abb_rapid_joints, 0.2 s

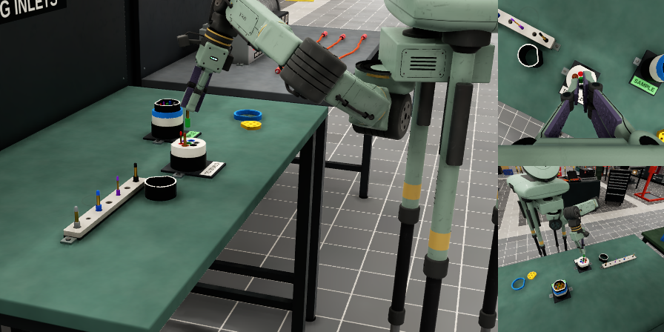R joints -61 113 62 122 78 94 -76, 654 -37 1007, 37 6 -93, 15 -99 0, 6. Torso joints 586. Base. Camera 546 1578 1460, -1 -94 -35, -100 1 2
MoveAbsJ [-60.7,112.7,62.5,121.9,77.6,94.1,-75.9], vmax, fine, tool0;
g_MoveTo 5.5;
Set_torso [586.3];
Set_base [0.0,0.0,0.0];

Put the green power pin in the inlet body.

MoveAbsJ [-61.0,111.3,65.0,124.5,79.8,92.1,-77.4], vmax, fine, tool0;
g_MoveTo 0.0;
